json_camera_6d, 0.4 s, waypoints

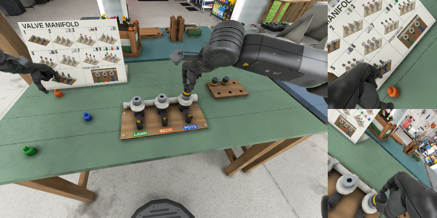R 88 -84 490, -2 66 75, -24 -73 64, 11, tips 13 28 124, 15 64 125, 6 45 63, -10 42 56, -22 41 51. L -519 -110 594, -2 66 75, -10 74 -66, 45, tips 16 -6 125, 15 -88 125, 7 -43 74, -10 -40 66, -21 -40 59. Base. Head -6 41. Camera 443, 1 -66 -75
{"right": {"position": [0.088, -0.084, 0.490], "rotation": [-0.970, 0.168, -0.173, -0.241, -0.731, 0.638], "gripper": 0.011, "thumb": [0.013, 0.028, 0.124], "index": [0.015, 0.064, 0.125], "middle": [0.006, 0.045, 0.063], "ring": [-0.010, 0.042, 0.056], "little": [-0.022, 0.041, 0.051]}, "left": {"position": [-0.519, -0.110, 0.594], "rotation": [0.994, 0.089, -0.057, -0.105, 0.744, -0.660], "gripper": 0.045, "thumb": [0.016, -0.006, 0.125], "index": [0.015, -0.088, 0.125], "middle": [0.007, -0.043, 0.074], "ring": [-0.010, -0.040, 0.066], "little": [-0.021, -0.040, 0.059]}, "base": [0.000, 0.000, 0.000], "head": [-0.100, 0.720]}

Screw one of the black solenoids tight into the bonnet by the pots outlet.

{"right": {"position": [0.091, -0.085, 0.491], "rotation": [-0.927, 0.268, -0.260, -0.374, -0.697, 0.612], "gripper": 0.000, "thumb": [0.024, 0.056, 0.114], "index": [0.019, 0.040, 0.116], "middle": [0.006, 0.045, 0.062], "ring": [-0.011, 0.042, 0.056], "little": [-0.022, 0.042, 0.051]}, "left": {"position": [-0.518, -0.110, 0.593], "rotation": [0.994, 0.089, -0.057, -0.104, 0.744, -0.660], "gripper": 0.044, "thumb": [0.015, -0.005, 0.125], "index": [0.015, -0.088, 0.125], "middle": [0.007, -0.043, 0.074], "ring": [-0.010, -0.040, 0.066], "little": [-0.021, -0.039, 0.058]}, "base": [0.000, 0.000, -0.001], "head": [-0.100, 0.719]}
